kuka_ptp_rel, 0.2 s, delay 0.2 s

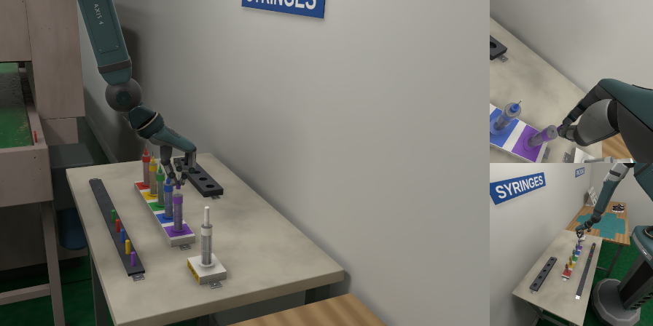R joints 30 40 127 -24 -3, 482 -228 152, -1 -3 -100, 88 -47 1, 0, tips 15 38 124, 16 54 126, 7 43 70. Torso joints 799. Base. Camera -145 -1120 597, 64 69 -34, 74 -67 3

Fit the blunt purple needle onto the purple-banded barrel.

PTP_REL {A1 0.02, A2 0.64, A3 0.94, A4 -2.96, A5 3.08}
